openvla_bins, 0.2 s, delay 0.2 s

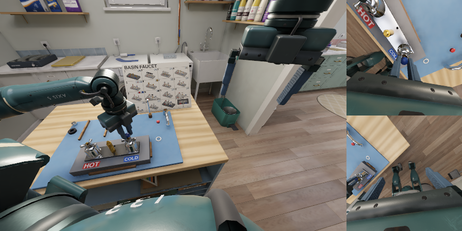R 180 -50 264, 0 75 66, 94 22 -25, 110. L -180 71 448, 0 75 66, 56 -54 62, 18. Base. Camera 493, 0 -76 -66

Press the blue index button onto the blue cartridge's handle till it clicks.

128 128 128 128 128 128 255 128 131 130 128 128 128 30 128 128 128
